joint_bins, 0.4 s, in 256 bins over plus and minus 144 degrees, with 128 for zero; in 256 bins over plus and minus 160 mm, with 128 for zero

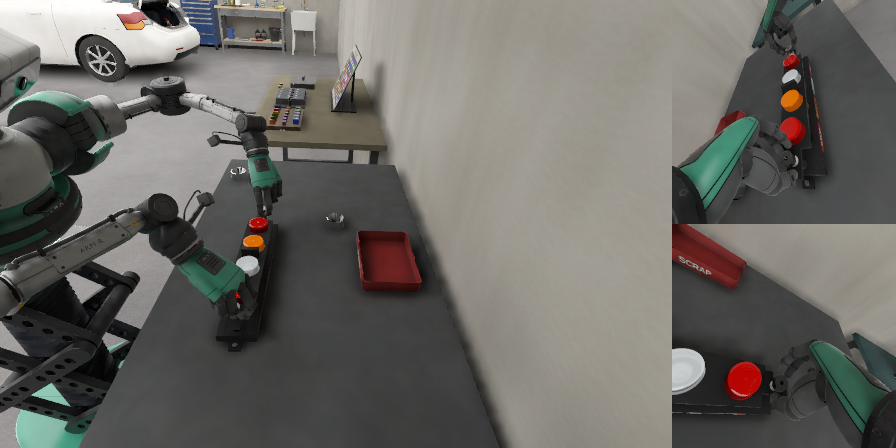R joints 113 53 -101 118 59 -83 89, 530 -172 86, 1 1 -100, 94 -35 1, 32, tips 15 24 124, 23 70 125, 6 70 125, -10 40 66, -21 39 60. L joints 112 60 -101 100 114 -56 -33, 529 172 85, 0 1 -100, -40 92 1, 32, tips 15 -23 125, 24 -70 126, 6 -70 125, -10 -40 66, -22 -40 59. Torso joints 198. Base. Camera 690 -605 596, 5 81 -58, 100 -2 5

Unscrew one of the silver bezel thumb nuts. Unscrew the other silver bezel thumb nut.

130 114 125 114 141 110 162 61 128 131 128 128 128 129 128 127 128 128 128 128 128 128 128 123 115 133 108 139 102 87 54 128 123 128 128 133 128 129 131 129 128 128 128 128 129 128 129 128 128 128
